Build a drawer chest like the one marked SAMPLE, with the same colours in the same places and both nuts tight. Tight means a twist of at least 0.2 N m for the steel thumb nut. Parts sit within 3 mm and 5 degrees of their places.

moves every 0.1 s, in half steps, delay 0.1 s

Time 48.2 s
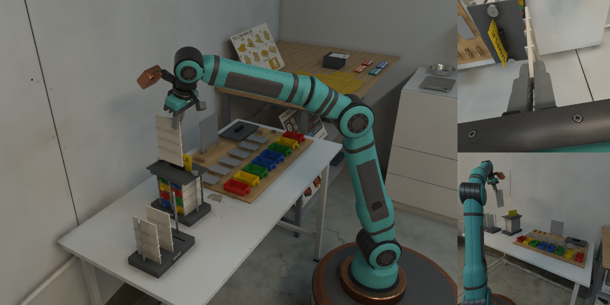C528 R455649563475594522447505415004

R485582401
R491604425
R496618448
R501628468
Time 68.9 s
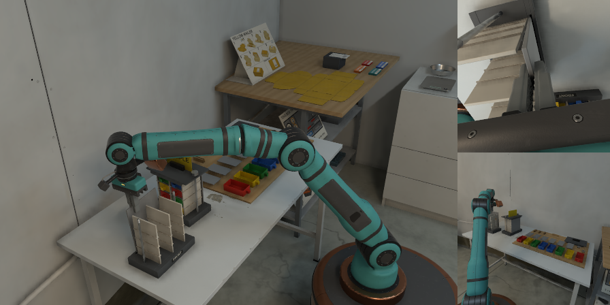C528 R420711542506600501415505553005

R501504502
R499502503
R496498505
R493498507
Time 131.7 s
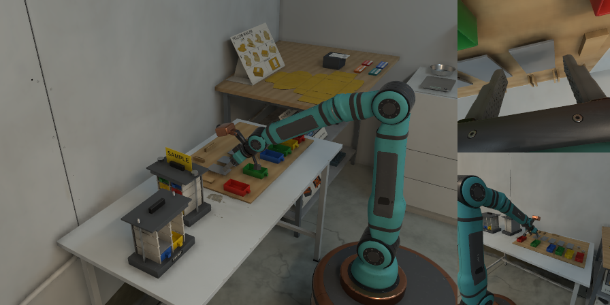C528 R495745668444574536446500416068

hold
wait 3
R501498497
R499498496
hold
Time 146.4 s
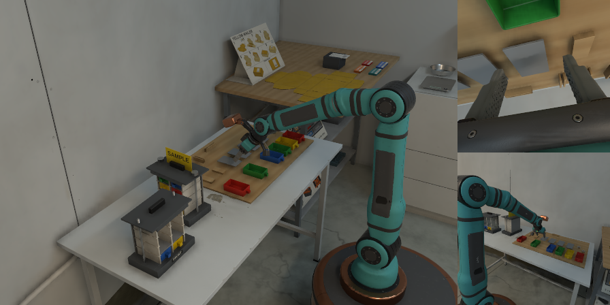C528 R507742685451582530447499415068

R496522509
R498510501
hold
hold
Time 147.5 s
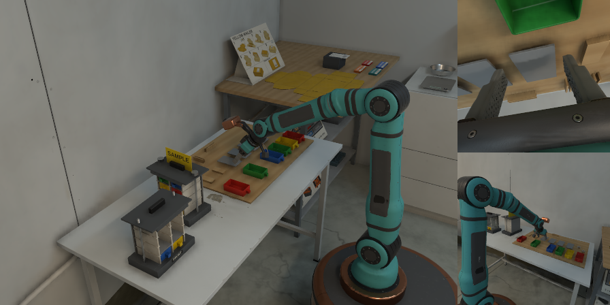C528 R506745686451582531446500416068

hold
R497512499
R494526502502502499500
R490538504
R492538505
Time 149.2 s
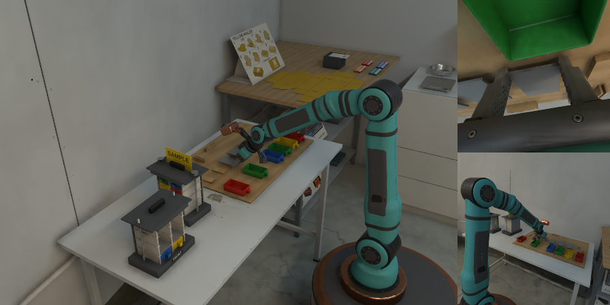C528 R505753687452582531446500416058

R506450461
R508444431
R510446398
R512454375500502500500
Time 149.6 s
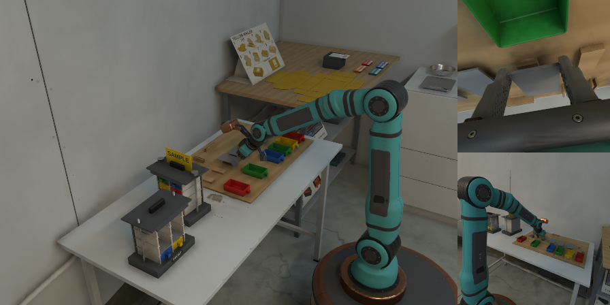C528 R505745680452582532446501416058

R511464364
R511470359
R510476356
R510478356498500501500
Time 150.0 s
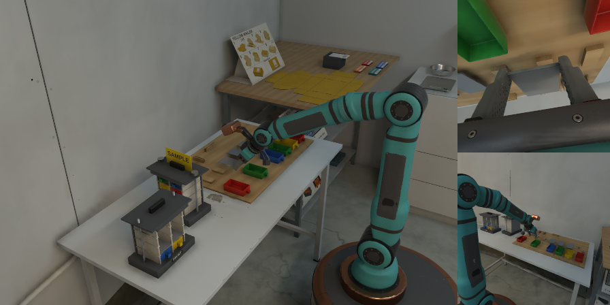C528 R507739657453582533445501417058

R510480356
R507482356
R505486357498502501500
R502488356
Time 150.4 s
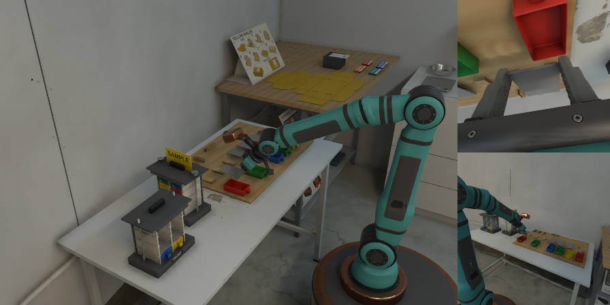C528 R508736633452582533444501417058

R499490356
R495490355
R490490356
R483494356497500499500
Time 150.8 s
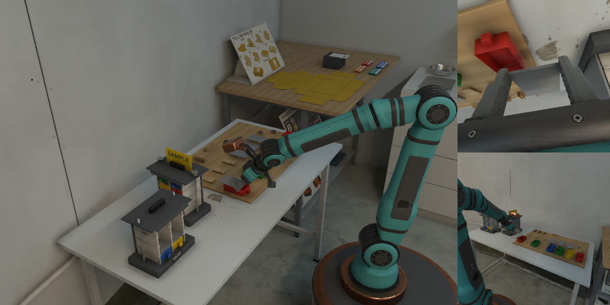C528 R508734608452581534443501418058

R474496357
R465496359
R459496360499502498500
R454494361
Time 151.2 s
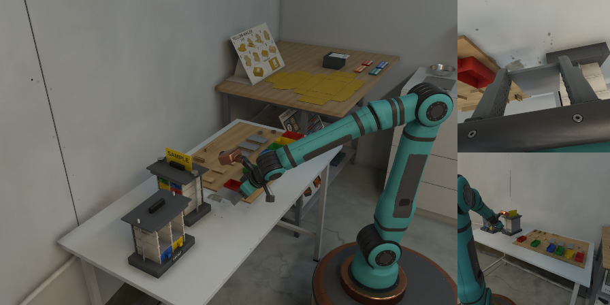C528 R504734584453581534443501418058

R451494364
R448492365
R446492366
R443490369498500501500
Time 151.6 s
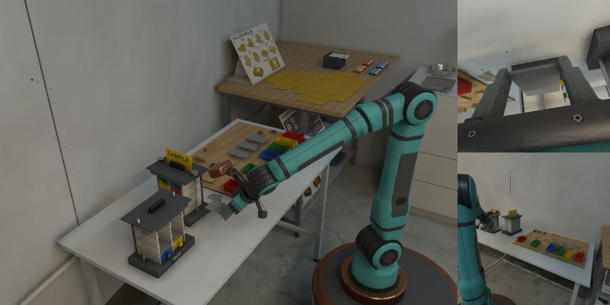C528 R495733561453582534442501419058

R440490368
R440488368498502501500
R441488370
R439486371
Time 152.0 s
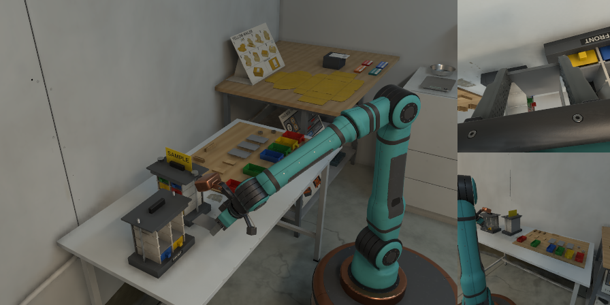C528 R485731539453581534441501419058

R439486376
R438486385
R441488409
R448490439
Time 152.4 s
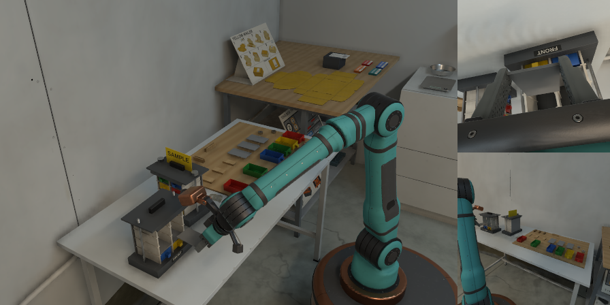C528 R474729517454582535441501419058

R455492479
R464494504
R475496513500502500500
hold
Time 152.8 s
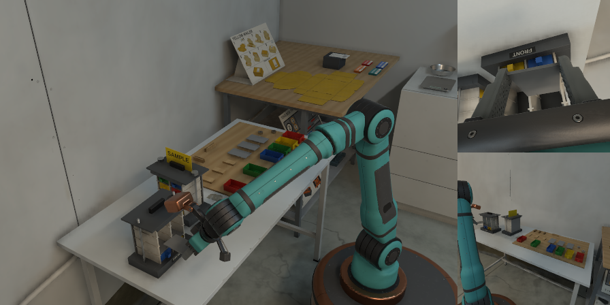C528 R466728513454582534441500419058

hold
hold
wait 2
R502498503
R504498505
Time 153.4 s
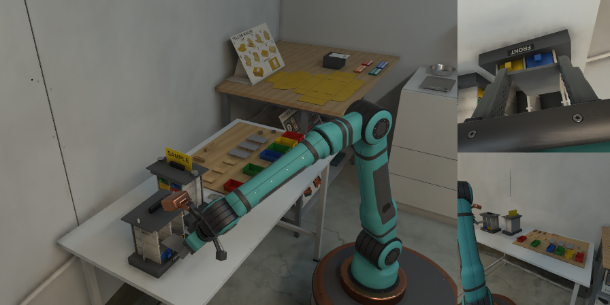C528 R465728514454582535440501420058

hold
hold
hold
R494494505
R489492508
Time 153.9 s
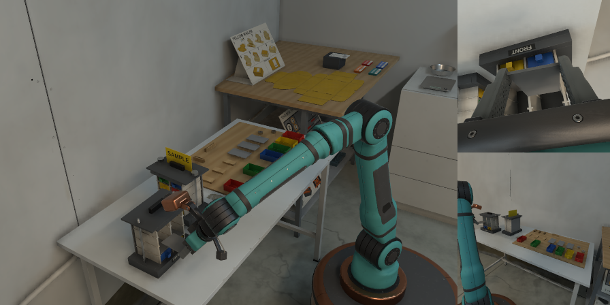C528 R465728514454582535440501420058

R488494507
R490496503
R491496502
R489496506
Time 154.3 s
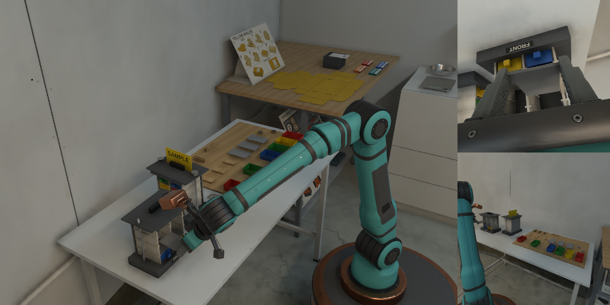C528 R463728515454582535440501420058

hold
R496498505
hold
hold
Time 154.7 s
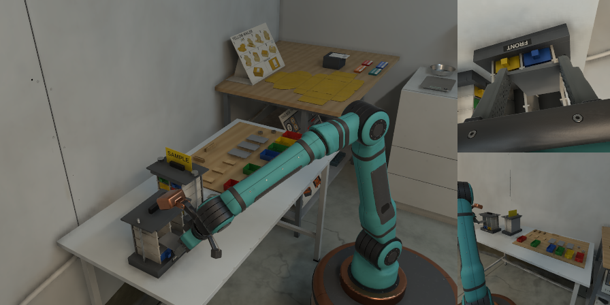C528 R462728515454582535440501420058

R497496512500492500500
R491498522500486500500
R478498534500484500500
R465502537500488500500
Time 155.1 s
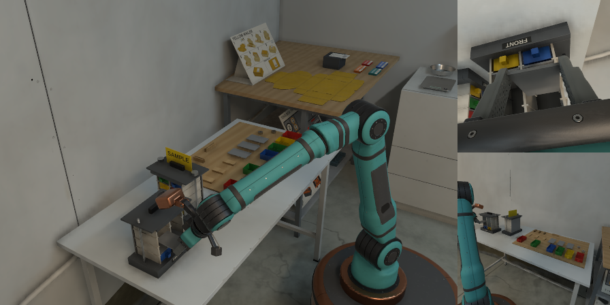C528 R460728518452582532445501416058

R449506543
R439510546
R443512540
R455510530
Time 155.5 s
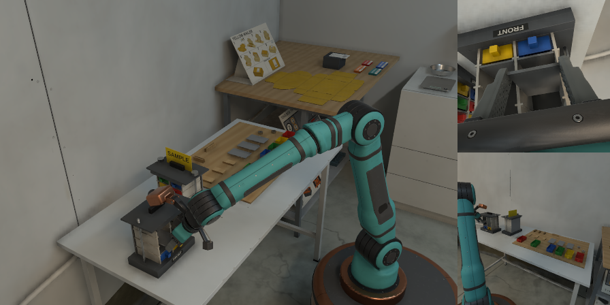C528 R450730525452582531448501415058

R477506516
R491502508498500501510
R499496503498500501508
hold
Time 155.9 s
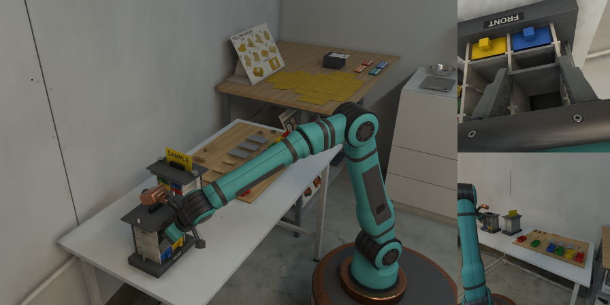C528 R447731527452582530447501415067

hold
R503498501
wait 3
R513498494
R523500488
R532502483
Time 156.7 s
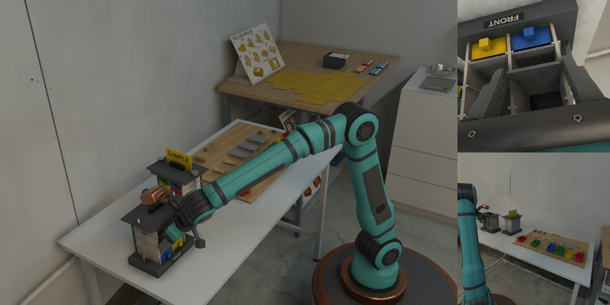C528 R448732527452582530447500415066

R533504484
R524502490
hold
hold
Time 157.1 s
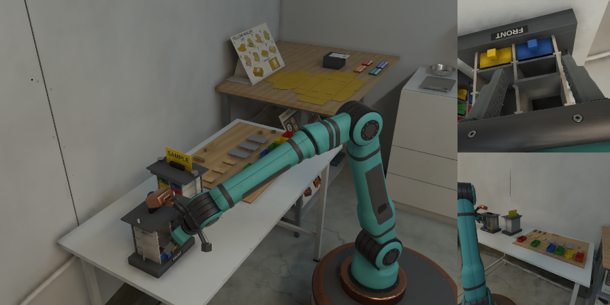C528 R452732524451582530447500415066

hold
R503498501500500500462
hold
hold
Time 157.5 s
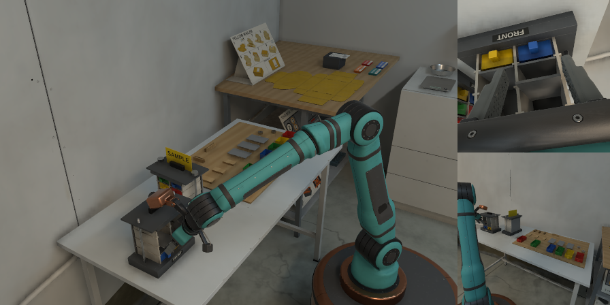C528 R453732524452582530447500415042

hold
R494496506
R484496512
R472496520
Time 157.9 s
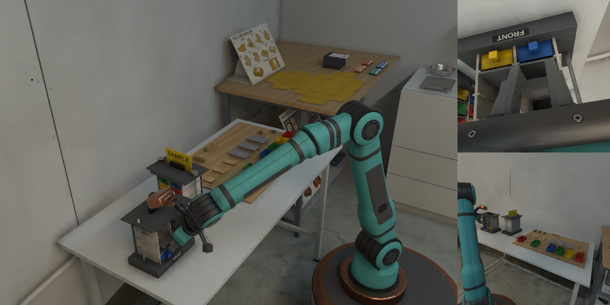C528 R452732524451582530447501415028

R467498523
R472496520
R484496512
hold
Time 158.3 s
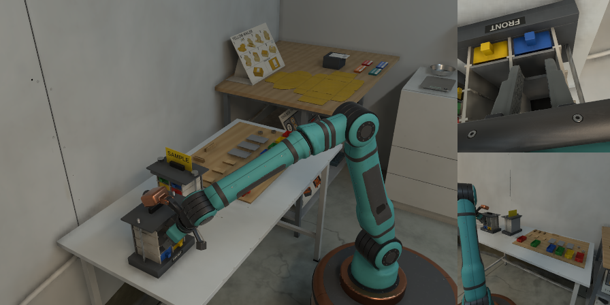C528 R447733527452582530447501415028

hold
hold
R514498496
R528498492
R544498506
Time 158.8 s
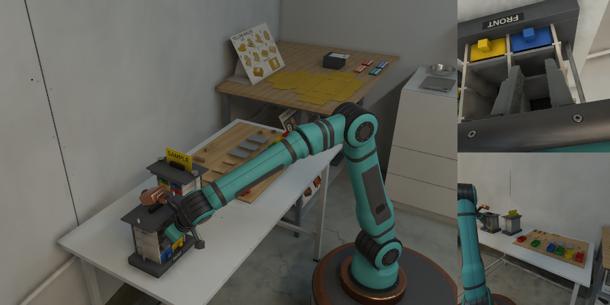C528 R447733527452582530447501415028

R556498529
R563498564
R571500592500500500540
R574500612
